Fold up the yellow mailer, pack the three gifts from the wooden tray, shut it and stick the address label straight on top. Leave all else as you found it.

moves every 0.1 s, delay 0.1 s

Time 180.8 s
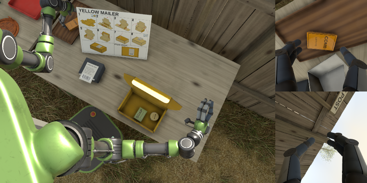C575 R591753304532473591437422499032t500475645i512524647m488523646e476761250 L401812452500600500581500558104t500561646i512440647m488440647e384760356

L499509500500501500500
L499518500
L498525499
L498526499
L499522498
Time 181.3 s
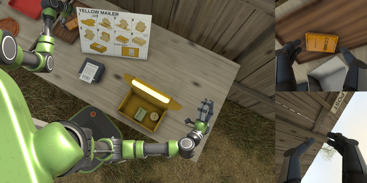C575 R592753304532474591437422500032t500475645i512524647m488523646e476761250 L401816453500600500582500558104t500561646i512440647m488440647e384760356

L499517499
L499510499
hold
hold
L500500499
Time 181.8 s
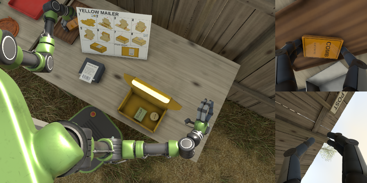C575 R592753304532473591437422500032t500475645i512524647m488523646e476761250 L400823452500600500582500558104t500561646i512440647m488440647e384759356

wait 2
Lt500496500i500505500m500505500
hold
Li500505500m500505500
Lt500496499i500505500m500505500
Lt500496500i500505500m500505500
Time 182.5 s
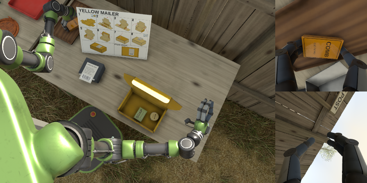C575 R592753304532473591437422500032t500475645i512524647m488523646e476761250 L401823452500600500582500558095t500557646i512445646m488445647e384759356

Lt500496500i500505500m500505500
Lt500498500i500502500m500501500
Lt500495501i500504501m500503501
Lt500491501i500506501m500506501
Lt500490501i500507501m500508501
L499497499i500508500
L499492499t500491500
L499483500
L499473500m500507500
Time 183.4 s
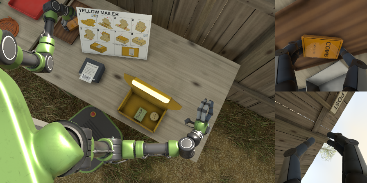C575 R592753304532473591437422500032t500475645i512524647m488523646e476761250 L400821452500600500582500558090t500555645i512448647m488448647e384760356

L498464492501504501500
L495459478504509503500
L492457461507516505500
L490456447510522508500
L490456437511528510500
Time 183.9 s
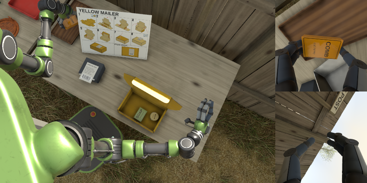C575 R592753304532474591437422500032t500475645i512524647m488523646e476761250 L399808446497600505587500548090t500555645i512448646m488448647e384761350

L493457431512533512500
L501460430512537513500
L512465433511540514500
L524471438511543515500
L535477445511545515500
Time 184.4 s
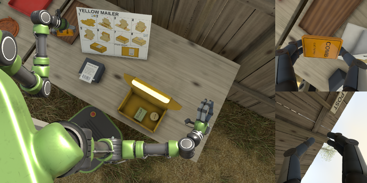C575 R592753304532473591437422499032t500475645i512524647m488523646e477761250 L400791417487595529599514499090t500555645i512448646m488448647e383762320

L544482451512548515500
L550486456512551515500
L555489459512555515500
L557492460512557515500
L558494459513559514500
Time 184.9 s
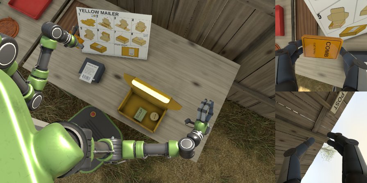C575 R592753304532473591437422499032t500475645i512524647m488523646e477761250 L420785400495586552570540441090t500555645i512448646m488448647e372760310

L557495457514559513500
L554496454516560512500
L551497452517559511500
L548497450518559510500
L546497449518558509500
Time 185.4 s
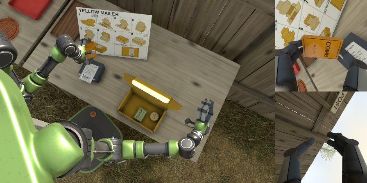C575 R592753304532473591437422499032t500475645i512524647m488523646e477761250 L441783385525575561508561421090t500555645i512448646m488448647e362759314

L543497448518557509500
L541498448519555508500
L539498448519554508500
L537498448519553508500
L534498447520551508500
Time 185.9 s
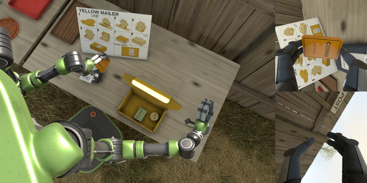C575 R592753304532473591437422499032t500475645i512524647m488523646e477761250 L459782364559566546449575458090t500555645i512448646m488448647e356758324

L532499448520550508500
L530502450520549508500
L529505452519548510500
L528509454519548511500
L527511456520547513500
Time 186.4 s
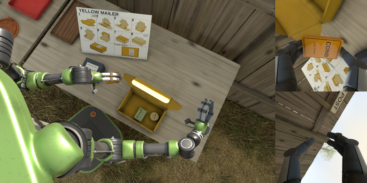C575 R592753304532473591437422499032t500475645i512524647m488523646e477761250 L474783341573566515433568528090t500555645i512448646m488448647e363760333

L525513459520547515500
L523513461521547516500
L522514463521548518500
L522514466522548518500
L522514469522548519500
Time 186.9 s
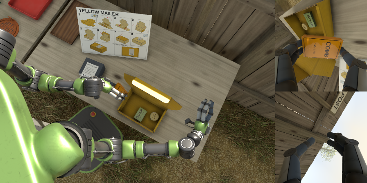C575 R592753304532473591437422500032t500475645i512524647m488523646e477761250 L483789327560579493454542578090t500555645i512448646m488448647e375762333

L521513472523548519500
L522514476522547520500
L524514480522546521500
L528516487521547524500
L533518493520550527500
